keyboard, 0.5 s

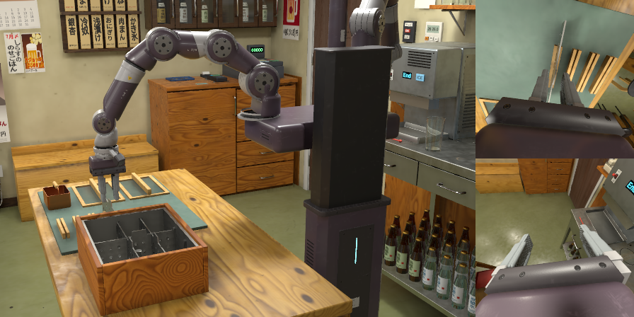R 513 284 2163, -15 50 85, 92 -24 30, 94. L -378 545 1504, 0 100 0, -90 0 -44, 26. Base. Camera 1464, 0 28 96, 100 0 0

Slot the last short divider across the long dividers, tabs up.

L> f31
